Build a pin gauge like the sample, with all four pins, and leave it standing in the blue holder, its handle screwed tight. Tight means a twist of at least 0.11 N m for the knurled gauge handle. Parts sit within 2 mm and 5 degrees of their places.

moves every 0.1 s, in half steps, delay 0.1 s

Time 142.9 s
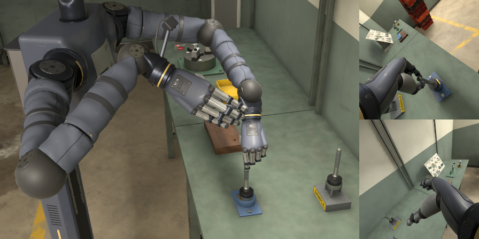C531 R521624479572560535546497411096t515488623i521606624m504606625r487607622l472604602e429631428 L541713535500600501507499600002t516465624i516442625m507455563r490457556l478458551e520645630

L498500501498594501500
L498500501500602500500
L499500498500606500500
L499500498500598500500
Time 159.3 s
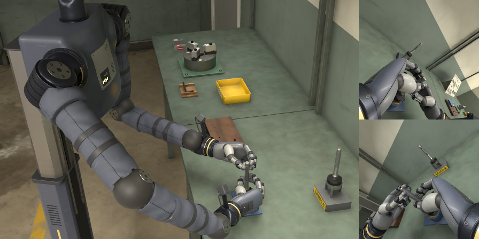C531 R541725533500508600600500500010t515534625i524559626m507560626r490540566l479539560e466670461 L541714536530504405405500470010t515467625i524442626m506442626r490460566l479461560e438708618

Rt505537481i496483492m499482490l501500497 Lt504465482i497518492m499516491r500500497
Rr500500497 Li497519492m499517491r500500497l501500497
Ri497483492m497482491r500500497l501501498 Lr500500497
Rl501500498 Li494518492r500500497l500500498
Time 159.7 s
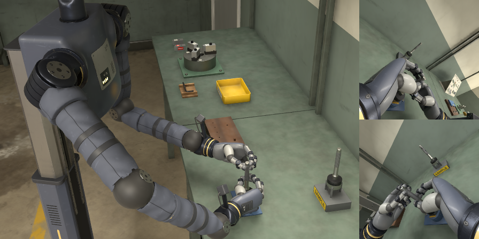C531 R541725533500508600600500500006t516537624i523558625m510558625r490540562l479539557e466670461 L541714535530504405405500470006t516464624i526443625m509443625r490460562l479461556e438708618

Rr500500497l500500498 Lt503465482r500500497l500500498
Rl500500498
Lr500499498l500499498
R501500497500502500500m496482490r500501498l500501498 L500498500500502500500
